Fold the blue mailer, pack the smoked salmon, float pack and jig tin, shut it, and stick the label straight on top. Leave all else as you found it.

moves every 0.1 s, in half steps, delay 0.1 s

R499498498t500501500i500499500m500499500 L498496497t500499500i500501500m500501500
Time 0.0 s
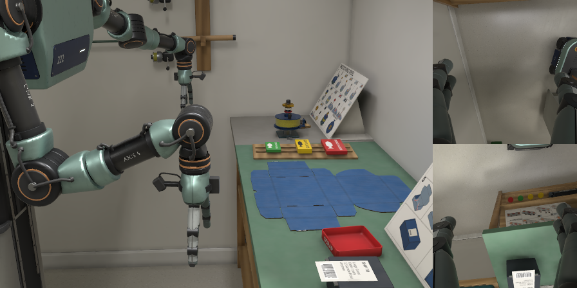C517 R490610473500600500508500600126t500425646i512574647m488574647e415578479 L469606738500600500492500400126t500575645i512426647m488426647e429526671

R520482487501500492500t500509500i500491500m500491500 L529494482503510498500t500491500i500509500m500509500
R558456470501500479500t500512500i500488500m500488500 L580490463506524495500t500488500i500512500m500512500
R583434456501502469500t500511499i500489499m500489499 L615488449508536494500t500489500i500511500m500511500
R587428453503502468500t500508499i500490499m500490499 L628484444508538491500t500492500i500511500m500511500
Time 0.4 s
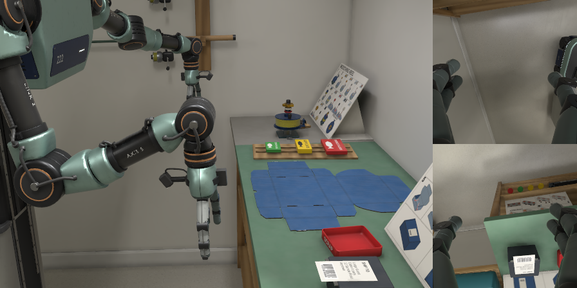C517 R501602468513599500509499600107t500437646i512561647m488561647e421576472 L483605732503600503477504403108t500563646i512438647m488438647e433529669

R584422455504500466500t500506500i500489500m500489500 L625484439510540490500t500494500i500511500m500511500
R579414454503500465500t500506500i500488500m500488500 L619484431510542490500t500494500i500511500m500511500
R570410456503502465500t500506500i500488500m500488500 L609484426510542490500t500494500i500511500m500511500
R565406457502502463500t500507500i500488500m500488500 L608482421510544490500t500493500i500504500m500504500
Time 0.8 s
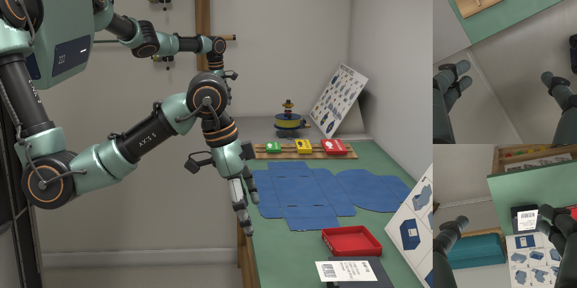C517 R519585459536593502508495600086t500445646i512548647m488548647e429571459 L509603718511599508450512414087t500556646i512451647m488451647e441534664

R548428468502502473500t500508500i500488500m500488500 L605482416511544489500t500492500i500504500m500504500
R522464483502500486500t500509500i500488500m500488500 L602480406511546489500i500500499m500500499
Rt500509500i500488500m500488500 L594480402510546490500t500496500i500508500m500508500
Rt500509500i500488500m500488500 L589480396510548490500t500500499i500502500m500502500
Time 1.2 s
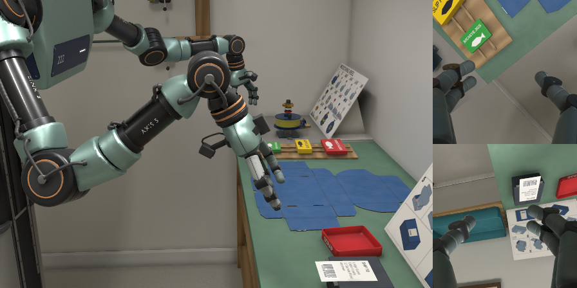C517 R526576455547588503508493599061t500455646i512533647m488533647e431567453 L531599700521597510426523436076t500548646i512455646m488455646e448539656

Rt500509500i500488500m500488500 L581480392511548489500t500500499i500502500m500502500
Rt500512500i500488500m500488500 L574478390511546489500t500488499i500508499m500508499
Rt500512500i500488500m500488500 L568476385511548489500t500497500i500498500m500498500
Rt500512500i500488500m500488500 L558476379511548489500
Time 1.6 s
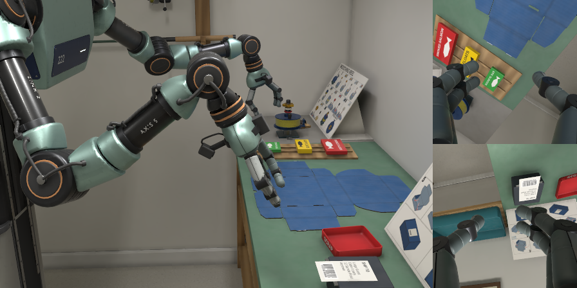C517 R526576455547588503508493599034t500468646i512519647m488519647e431568453 L548595677532594509411533468064t500542645i512461646m488461646e453545647

Rt500512500i500495500m500495500 L550478375511550489500t500504500
Rt500513500i500495500m500495500 L545478372511550489500i500498500m500498500
Rt500513500 L535476372511550489500
Rt500503499i500495499m500495499 L527476368511552489500
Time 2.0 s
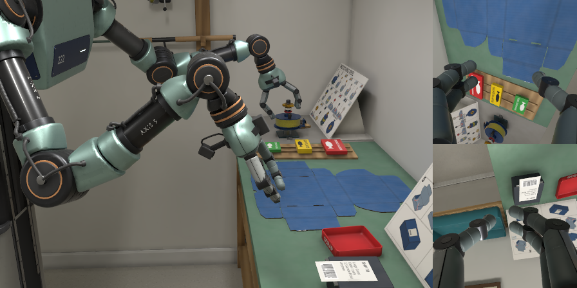C517 R526576455547588503508493599011t500484646i512512647m488512647e431568453 L558590650542591503409542505072t500545645i512456647m488456647e456552636

Rt500511495i500489496m500489496 L516476367511554489500
Rt500504499i500497499m500497499 L504476368511554489500
Rt500509497i500496498m500496498 L494474365511556489500
Rt500498503i500506502m500506502 L488476370511556489500
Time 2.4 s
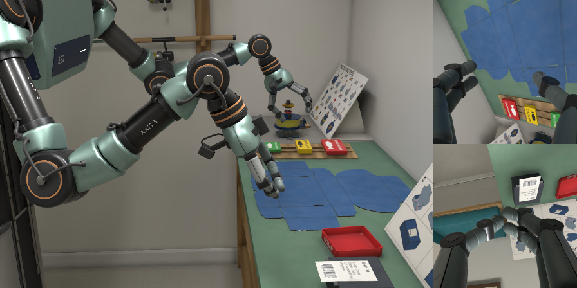C517 R526576455547588503508493599000t500491643i512505645m488505645e431568453 L561586622549587493422546543073t500545645i512456647m488456647e456559625

Rt500497502 L480476369511556489500
L471476378513554487500
L458478381513556487500
L449480388511556489500
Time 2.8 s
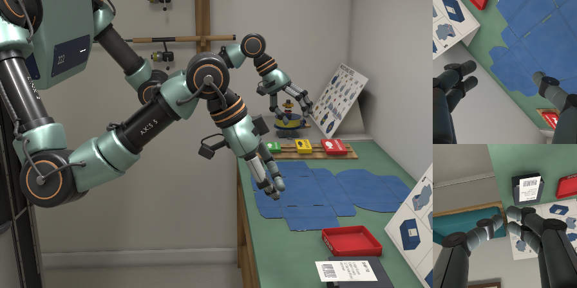C517 R526576455547588503508493599005t500489645i512510646m488510646e431568453 L555581595551584481450546573073t500545645i512456647m488456647e453565611

L439480395511558489500
L437480405513556490500
L431482411513556490500
L425482416511556489500
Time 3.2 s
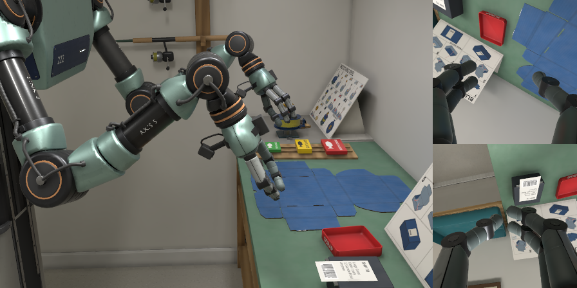C517 R525576455547588503508493599005t500488645i512511647m488511647e431568453 L542577573547582469489541590073t500545645i512456647m488456647e446570598

L442486441508542491500
L472492474
hold
R500498503 L500500503500500500500
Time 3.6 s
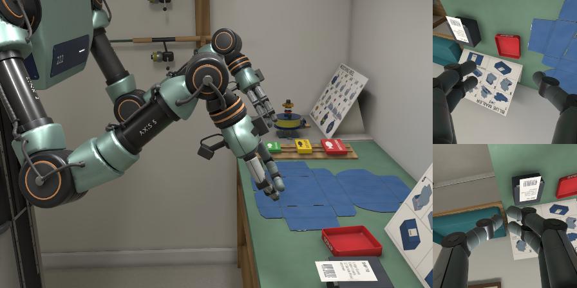C517 R525576455547588503508492599005t500488645i512511647m488511647e431568453 L534575565544582463507537592073t500545645i512456647m488456647e442572591

hold
hold
hold
hold
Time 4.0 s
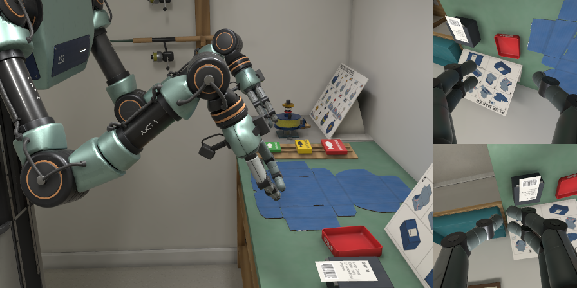C517 R526576455547588503508493599005t500488645i512511647m488511647e431568453 L535576565544582463507537592073t500545645i512456647m488456647e442572591

R494496499 L494496502
hold
hold
R497498502
hold
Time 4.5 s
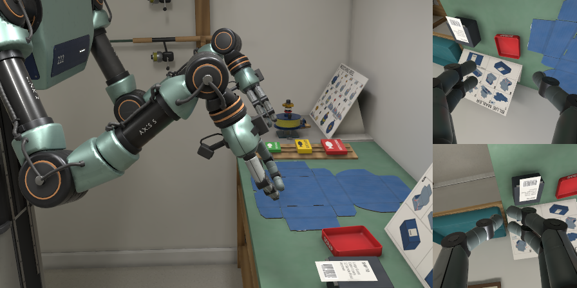C517 R525576455547588503508493599005t500488645i512511647m488511647e431567452 L534575566544582463507537592073t500545645i512456647m488456647e442572591

hold
B501504501
B502512502
B503523503
B505533504
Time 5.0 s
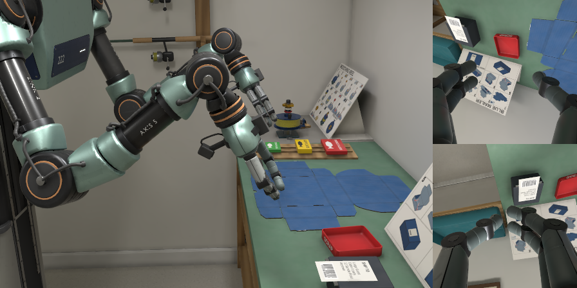C517 R526576457547588503508492599005t500488645i512511647m488511647e432568457 L534575568545582464507537593073t500545645i512456647m488456647e443572596

B507542506
B508549507
B508555508
B509562509
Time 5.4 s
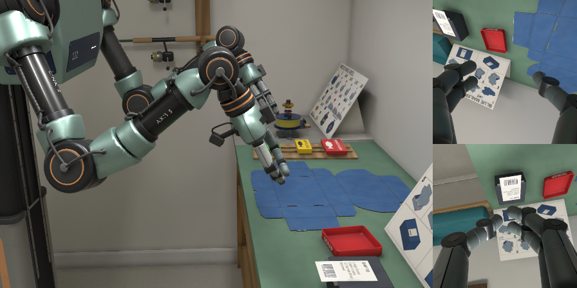C517 R532576479547588504506493600005t500488645i512511647m488511647e439568478 L539576590545582465505537593073t500545645i512456647m488456647e446572617

B510565510
B511569510
B511571511
B511572511
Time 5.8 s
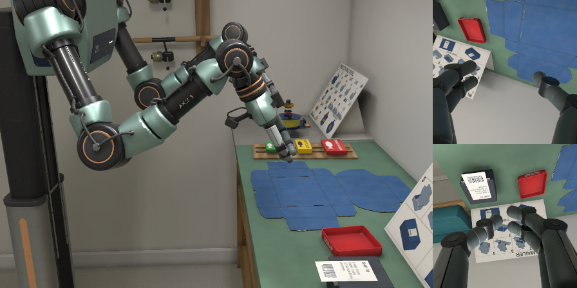C517 R540576510547588505503492600005t500488645i512511647m488511647e447568507 L543575621546582466503537593073t500545645i512456647m488456647e450572646

B510569510
B510566509
B509562509
L495496494 B509556509
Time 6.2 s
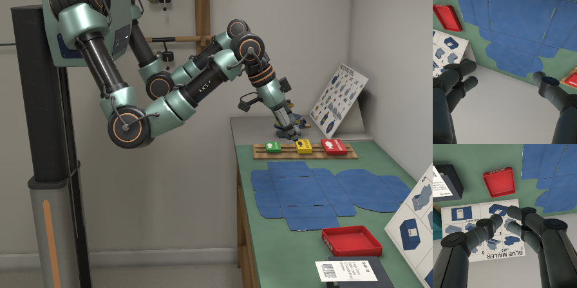C517 R547576544547588506500493600005t500488645i512511647m488511647e454568536 L547576655547582467500538593073t500545645i512456647m488456647e454572676

B508549508
B507540506
R498500494500500500500 B505532504
B504524503
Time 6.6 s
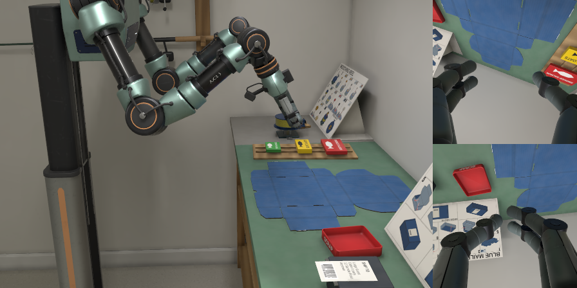C517 R552576567547588507498493600005t500488645i512511647m488511647e458568556 L550576678548582468498538593073t500545645i512456647m488456647e455572695

B502513502
hold
hold
hold
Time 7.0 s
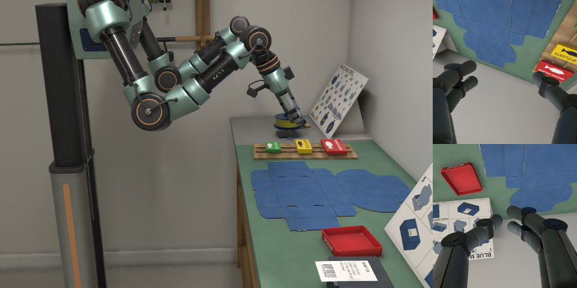C517 R553576572547588507498493600005t500488645i512511647m488511647e459568559 L550575683548582468498538593073t500545645i512456647m488456647e456572698

R499498498
hold
hold
hold
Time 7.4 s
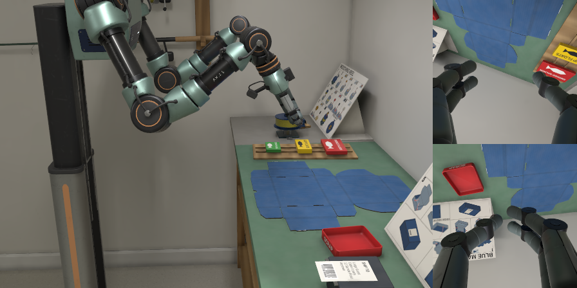C517 R553576571547588507498493600005t500488645i512511647m488511647e459568559 L550575682548582468498537593073t500545645i512456647m488456647e456572698

hold
hold
hold
hold
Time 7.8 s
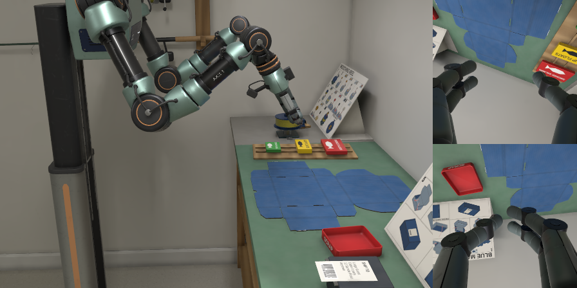C517 R553576571547588507498493600005t500488645i512511647m488511647e459568559 L550575682548582468498537593073t500545645i512456647m488456647e456572698

R498502501 L498504501
R497512502e502514503 L497512502e503514500
R497524502e504528502 L497524502e503528500
R498536501e504540502 L498536501e503538500
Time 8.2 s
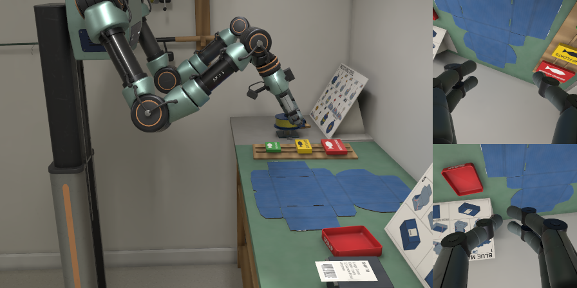C517 R553578571547588507498493600005t500488645i512511647m488511647e459570559 L550578682548582468498537593073t500545645i512456647m488456647e456575698

R500544500e500542503 L500546500e500542500
R497552500e497544502 L497552500e496544501
R496548501e497544502 L496548501e498544501
R497540502e501542502 L496540501e503542500
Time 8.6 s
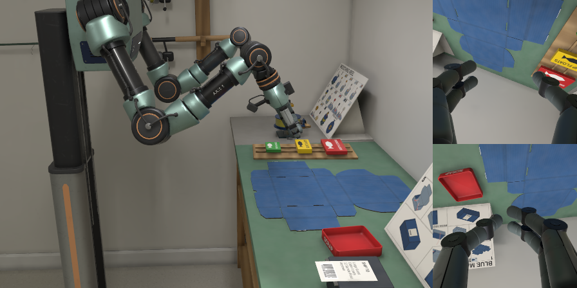C517 R553588571546588507498493600005t500488645i512511647m488511647e458580559 L550588682548582468498537593073t500545645i512456647m488456647e455584698

R498538501e504542502 L498538501e503542500
R498538501e504542502 L498540501e503540500
R497542500e501542502 L498542501e501542502
R497538500e503540500 L497538500e503540500
